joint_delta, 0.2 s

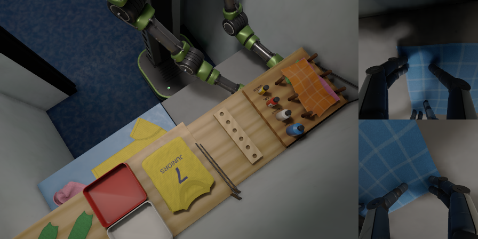R joints -28 43 39 25 -49 138, 662 127 -2, 0 -1 -100, -52 -85 1, 42, tips 0 -30 146, 12 29 147, -12 29 147. L joints 8 23 72 15 -58 156, 670 284 -1, -1 0 -100, 98 -20 -1, 42, tips 0 30 145, 12 -29 147, -12 -29 147. Torso joints 539. Base. Camera 700 -405 1376, -16 10 -98, 57 82 0

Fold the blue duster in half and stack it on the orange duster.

R500500498501502499500t500500500i500500500m500500500 L500501495500504499499t500500500i500500500m500500500 B500500500
